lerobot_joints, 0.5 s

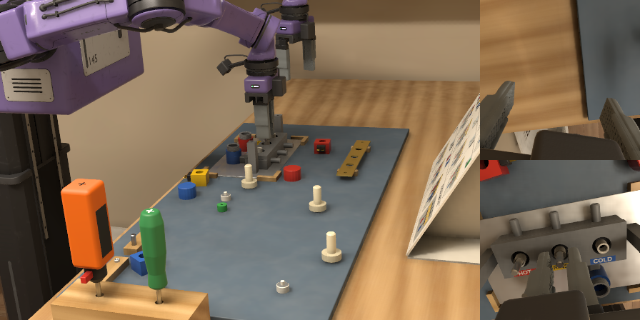R joints 104 0 67 88 -50 -81 104, 432 84 73, 0 0 -100, -1 -100 0, 18. L joints 84 82 98 117 -53 -112 51, 430 363 136, 0 0 -100, -34 -94 0, 94. Torso joints 742. Base. Camera 898 -1375 558, -32 89 -34, 95 32 -7
{"right_j1.pos": 104.4, "right_j2.pos": 0.5, "right_j3.pos": 66.8, "right_j4.pos": 87.6, "right_j5.pos": -50.5, "right_j6.pos": -80.8, "right_j7.pos": 104.4, "right_grip.pos": 20, "left_j1.pos": 83.8, "left_j2.pos": 82.2, "left_j3.pos": 97.9, "left_j4.pos": 117.0, "left_j5.pos": -53.4, "left_j6.pos": -112.1, "left_j7.pos": 51.4, "left_grip.pos": 100, "t1.pos": 741.8, "forward.pos": 0.0, "left.pos": 0.0, "turn_left.pos": 0.0}

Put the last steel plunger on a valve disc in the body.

{"right_j1.pos": 111.7, "right_j2.pos": 14.1, "right_j3.pos": 68.9, "right_j4.pos": 101.9, "right_j5.pos": -47.1, "right_j6.pos": -84.7, "right_j7.pos": 105.7, "right_grip.pos": 26, "left_j1.pos": 83.8, "left_j2.pos": 82.0, "left_j3.pos": 97.9, "left_j4.pos": 117.0, "left_j5.pos": -53.3, "left_j6.pos": -112.3, "left_j7.pos": 51.7, "left_grip.pos": 100, "t1.pos": 741.5, "forward.pos": 0.0, "left.pos": 0.0, "turn_left.pos": 0.0}
